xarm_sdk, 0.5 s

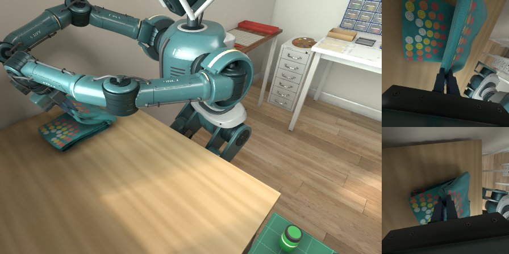R 513 -228 922, -35 -13 -93, -88 -28 37, 7. L 468 -84 921, -35 -12 -93, -89 -28 37, 6. Base. Camera 479 678 1390, -42 -64 -64, -84 55 0
right.set_servo_cartesian([513.2, -227.7, 921.8, 158.1, -0.9, -71.8])
right.set_gripper_position(54)
left.set_servo_cartesian([468.1, -83.6, 921.0, 158.2, -0.3, -72.3])
left.set_gripper_position(50)
base.move(0.0, 0.0, 0.0)

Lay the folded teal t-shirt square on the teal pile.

right.set_servo_cartesian([546.0, -218.0, 889.7, 162.6, -1.1, -72.1])
right.set_gripper_position(32)
left.set_servo_cartesian([501.1, -73.1, 888.8, 162.7, -0.1, -72.3])
left.set_gripper_position(34)
